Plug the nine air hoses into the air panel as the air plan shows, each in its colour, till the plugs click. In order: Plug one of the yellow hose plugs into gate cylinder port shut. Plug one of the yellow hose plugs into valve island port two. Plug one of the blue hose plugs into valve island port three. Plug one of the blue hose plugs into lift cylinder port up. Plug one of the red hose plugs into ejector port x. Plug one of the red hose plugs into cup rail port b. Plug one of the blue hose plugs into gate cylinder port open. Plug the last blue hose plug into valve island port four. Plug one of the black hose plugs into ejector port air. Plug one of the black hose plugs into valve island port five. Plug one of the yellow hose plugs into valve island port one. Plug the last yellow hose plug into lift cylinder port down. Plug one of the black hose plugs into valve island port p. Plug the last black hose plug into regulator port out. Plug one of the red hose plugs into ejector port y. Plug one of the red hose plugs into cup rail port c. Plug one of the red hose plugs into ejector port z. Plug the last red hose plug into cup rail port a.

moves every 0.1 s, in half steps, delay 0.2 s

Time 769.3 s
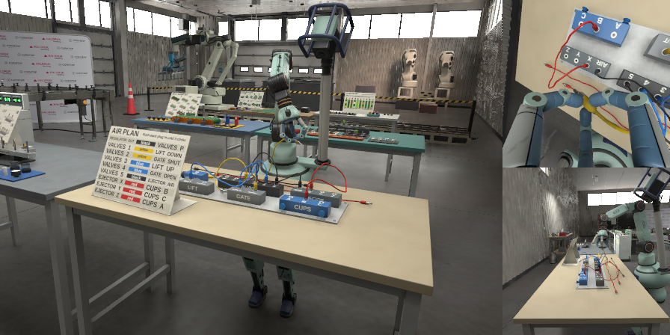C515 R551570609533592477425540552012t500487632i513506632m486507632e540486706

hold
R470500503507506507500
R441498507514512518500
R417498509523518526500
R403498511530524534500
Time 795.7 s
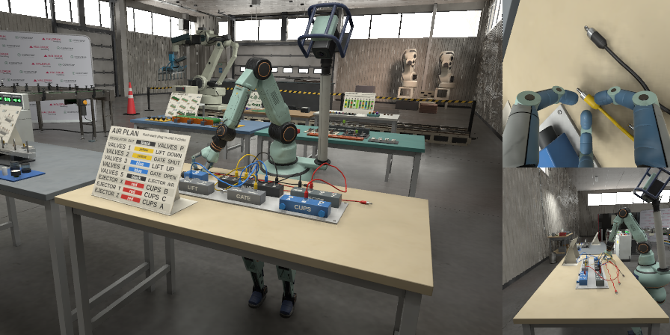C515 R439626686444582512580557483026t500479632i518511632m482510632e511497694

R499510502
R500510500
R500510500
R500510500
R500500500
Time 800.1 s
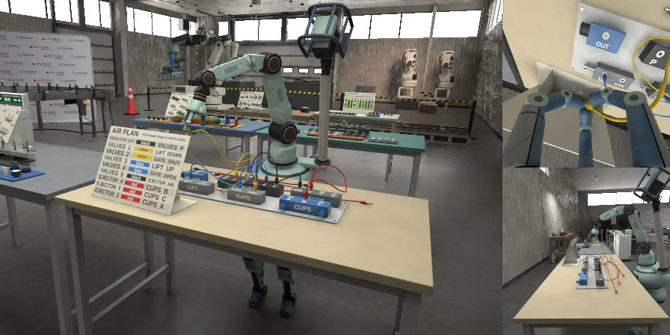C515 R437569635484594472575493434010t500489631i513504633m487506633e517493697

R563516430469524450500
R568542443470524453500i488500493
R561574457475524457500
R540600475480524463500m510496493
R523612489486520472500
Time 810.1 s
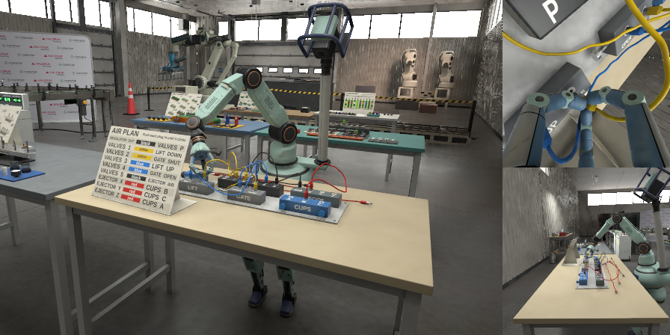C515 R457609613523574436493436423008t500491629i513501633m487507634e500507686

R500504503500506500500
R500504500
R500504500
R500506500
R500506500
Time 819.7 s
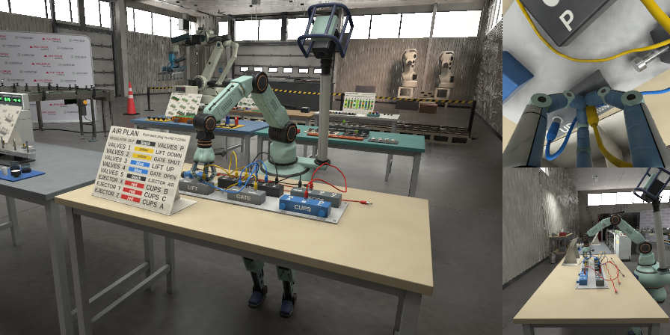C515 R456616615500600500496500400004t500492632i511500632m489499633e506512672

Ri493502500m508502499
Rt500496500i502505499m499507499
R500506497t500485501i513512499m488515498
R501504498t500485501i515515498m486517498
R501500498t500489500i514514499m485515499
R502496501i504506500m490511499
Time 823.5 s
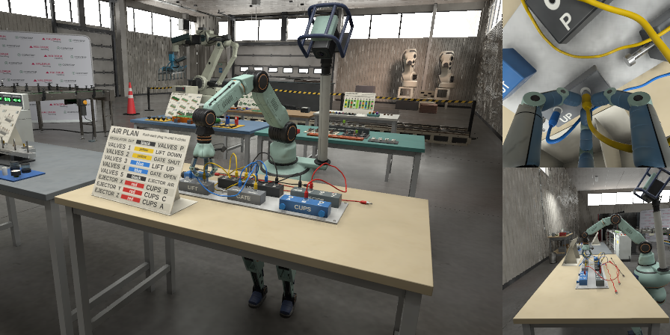C515 R456611613500600500496500400013t500485633i513508633m488506633e507511673

Rt500503498i496498497m506497497
Rt500507495i489493492m513493492
Rt500509493i486491489m516491489
hold
Rt500510493i486492490m515492489
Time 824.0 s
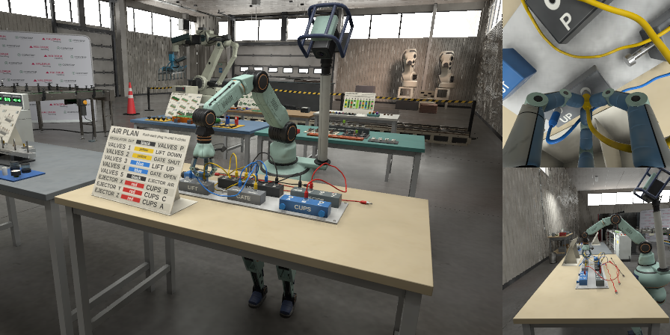C515 R456611613500600500496500400009t500488632i512507632m490506632e507512673

hold
R500500500
R500504500
R500508500
R500514500i485492489m516491488
R500518500t500512492i483491487m517490486
R500520500t500513490i482490485m519489484
R500522500t500514490i481489484m520489483
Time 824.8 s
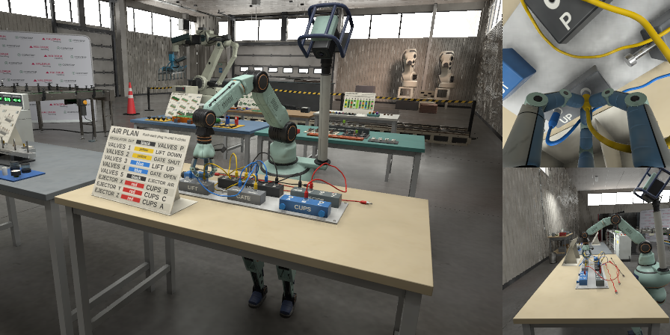C515 R456612613499600500496500400009t500488632i512507632m490506632e507512673

R500526500i481489485m520489484
R500528500
hold
hold
hold
Rt500512492i483491487m517491486
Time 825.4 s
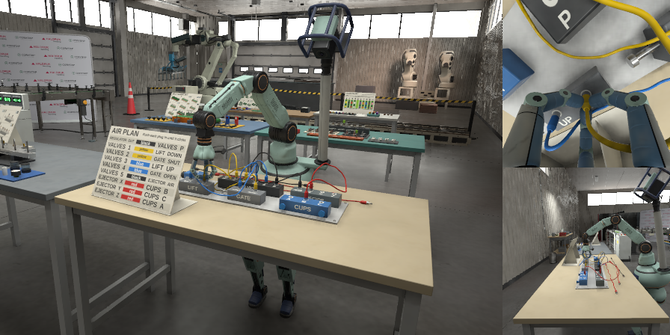C515 R456613614499600500496500400009t500487632i512506631m490505632e507512672

R501516498t500503496i493496494m507497494
R500514500t500492500i505503500m494504500
R500510500t500488501i510506501m489507501
Rt500487503i511507503m487508503
R500494500t500493501m489507502
R500478500t500498500i503502501m495504501
R500462500t500501500m500501500
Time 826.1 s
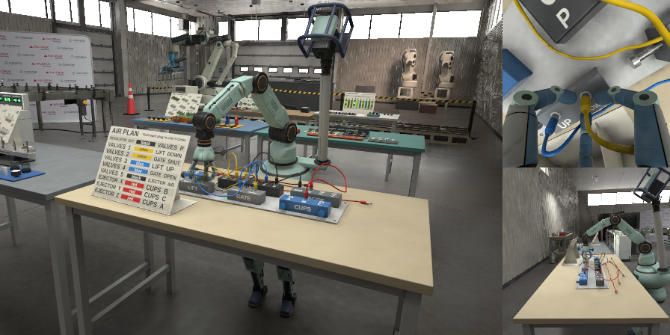C515 R456614613500600500496500400034t500474633i521512632m478512633e506512672

R500442500i499500500m502499500
R502424501
R504406501500502500500
R509390501503506500500
R528390503508522499500
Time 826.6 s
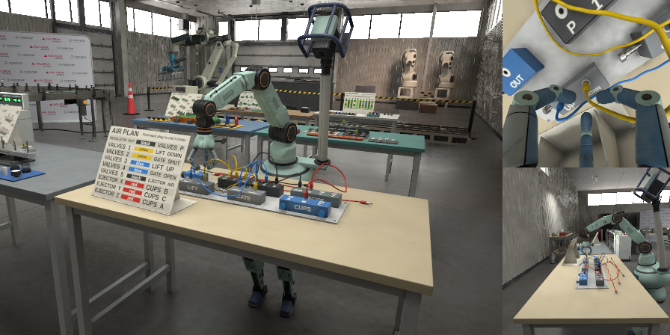C515 R456596614499600500495500400034t500475633i521512633m478513633e510507677

R549396504512542497500
R576420508516556495500
R597448513520562492500
R611472514520564490500
R614490513518564486500
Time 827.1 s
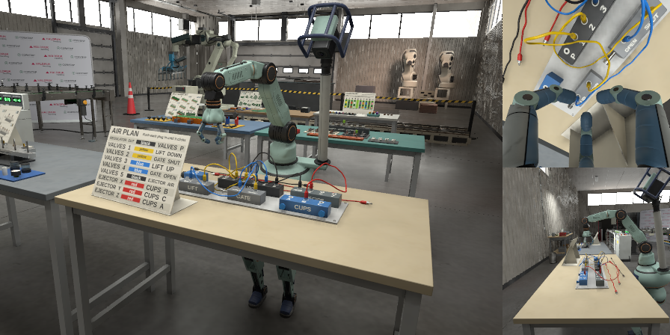C515 R472572616505599511457512410034t500475633i521512633m478513633e518501680

R608500514515558486500
R601502514512552487500
R588502515509540487500
R569502510505526489500
R536502504502514494500
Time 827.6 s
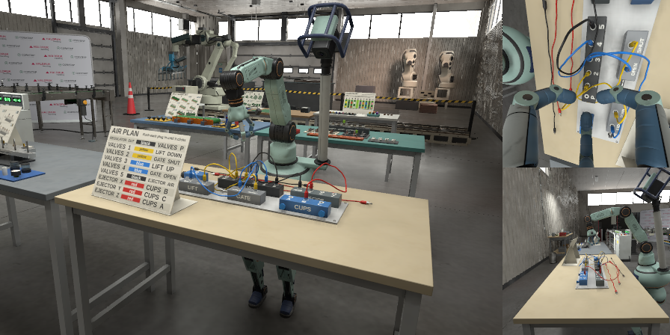C515 R501570620522596517422528444034t500475633i521512633m478513633e527495685

R512502501
hold
hold
B496498500
B485493500
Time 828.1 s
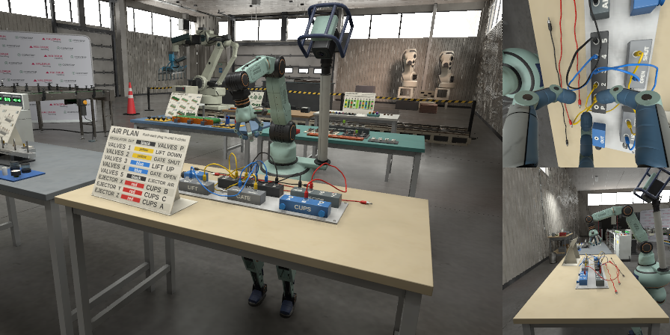C515 R505571621526595516419530449034t500475633i521512633m478513633e528495687

B471486500
B460481500
B455478500
B458480499
B468485499
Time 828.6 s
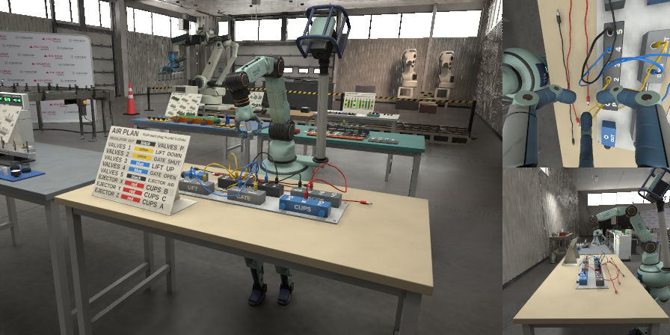C515 R505571639526595516419530449034t500475633i521512633m478513633e527495704

B483492500
hold
hold
R501502496
hold
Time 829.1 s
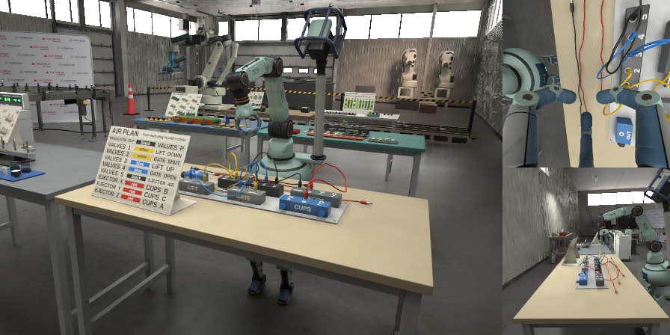C515 R505571648526595516419530449034t500475633i521512633m478513633e527494714

hold
hold
hold
hold
R504500501
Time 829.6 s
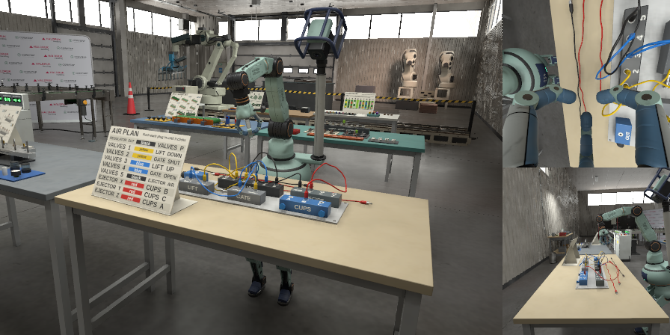C515 R505571648526595516419530449034t500475633i521512633m478513633e527495714

R526500504501508498500
R554500507502516497500
R581498512505526494500
R598498514504534491500
R609502517504542488500
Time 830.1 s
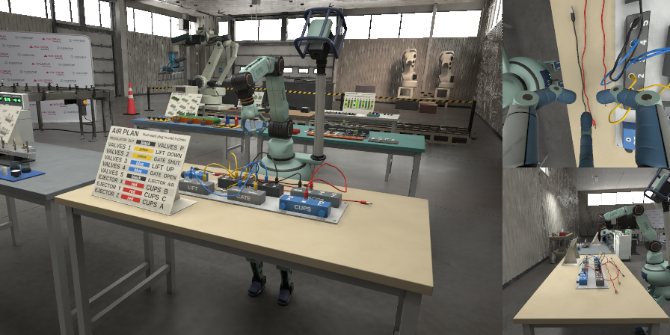C515 R516571650530594515415533460034t500475633i521512633m478513633e531492718

R618506519503550482500
R615520515501554481500
R611538511501556481500
R600562506500554480500
R583582501496552482500
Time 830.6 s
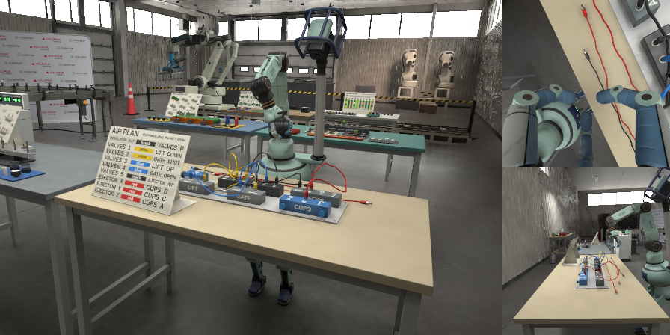C515 R547575653546589499411546502034t500475633i521512633m478513633e538487731

R564600494495546484500
R549610491495538486500
R535614489497524493500
R531610488498510499500
R525596489497504500500
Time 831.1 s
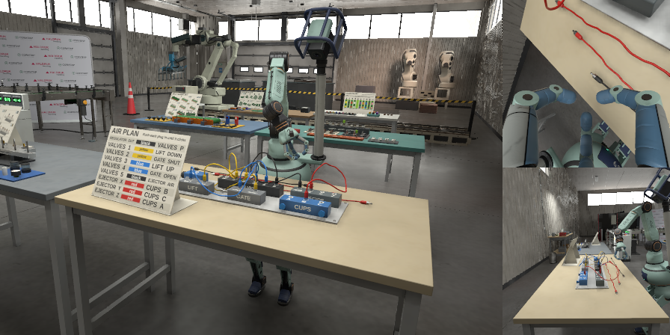C515 R564602651553582479424557532033t500475633i521512633m479513633e538488725

R521580491
R515558493
R511540495
R507522497
hold
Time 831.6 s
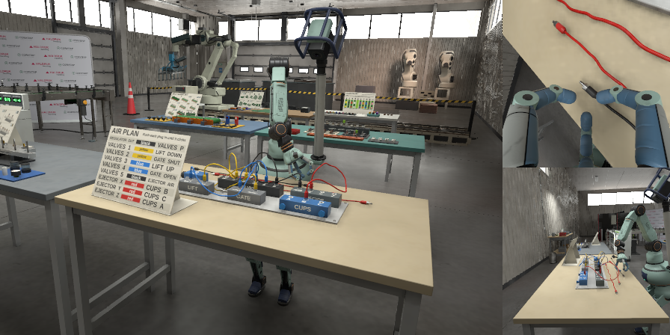C515 R570621649553582477425557532033t500475633i521512633m479513633e537496709

hold
hold
R501502498t500501499i498499499m502498499
R502504497t500506497i492495495m508495495
R505506496t500502499i497498498m503498498
R505508496t500506497i491495495m509495495
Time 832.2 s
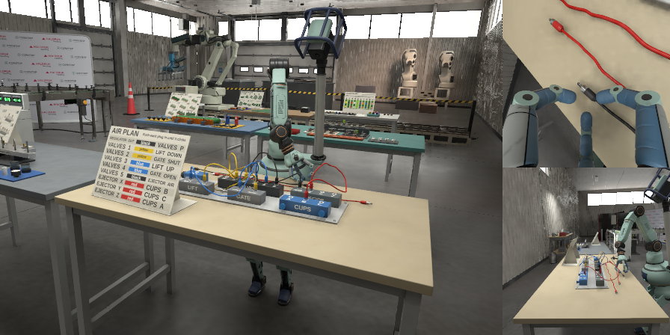C515 R570622649552582477425557532032t500476632i520512632m479512632e537496707

R505510496501498498500t500500501i500500501m501500501
R505508496t500505498i493496497m507496497
R505506496t500498503i505503504m495503504
R505508496t500498502
R505508496
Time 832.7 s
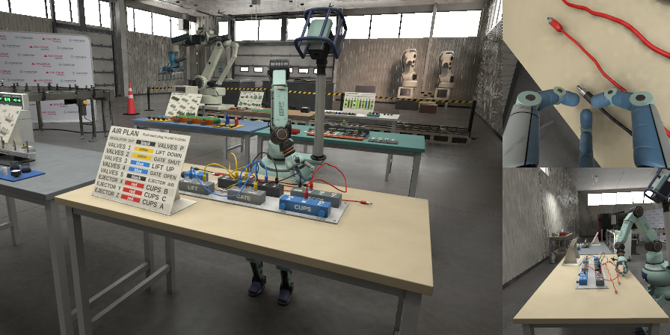C515 R571624648553582478425558532018t500481631i514508629m486508629e537498705

R505508496
R504506501
R504502505
R504500508
R504500508
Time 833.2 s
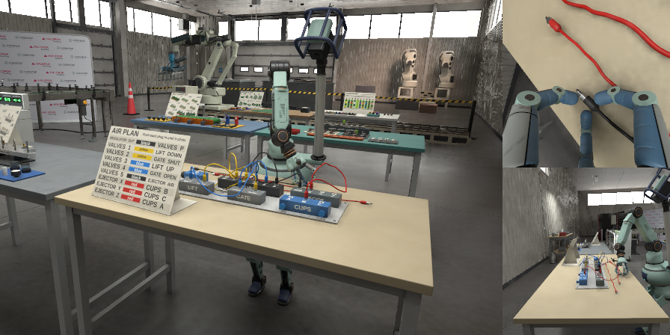C515 R573626647553582478425558532027t500479633i518511632m481511633e538499703

R503500507
R501500508
R503500510
R504500508
R502502504
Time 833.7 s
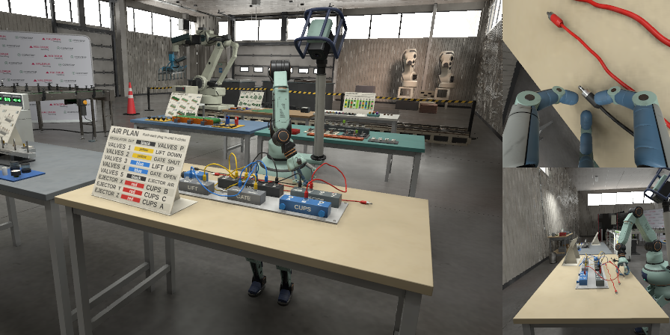C515 R574626650553582478425558532027t500479633i519511632m481511633e538498704

R498506499
R498508496
R500508497
R501508498
R500510500
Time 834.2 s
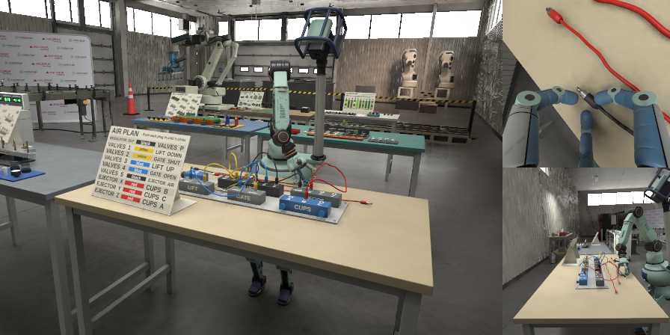C515 R574628650553582478425558532027t500479633i519511632m481511633e538499703

R500500500
hold
hold
hold
hold
